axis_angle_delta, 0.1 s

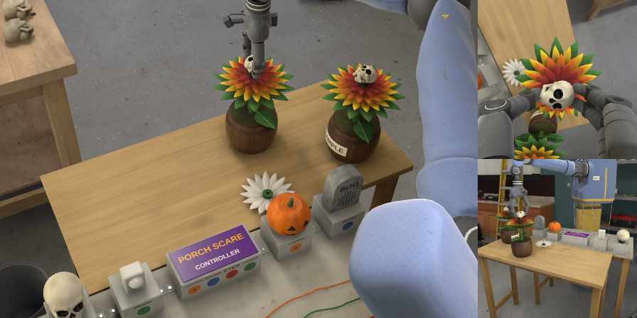R 738 -798 300, 1 0 -100, 60 -80 0, 52, tips 0 -38 176, 15 37 178, -15 37 178. Base. Camera 99 415 1499, 32 -57 -76, -86 -51 2

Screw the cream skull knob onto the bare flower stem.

position: 0.0 0.0 0.1; rotation: -0.04 0.67 0.74 0.1; gripper: 5.4; thumb: 0.0 -0.2 0.0; index: 0.0 0.2 0.0; middle: 0.0 0.2 0.0
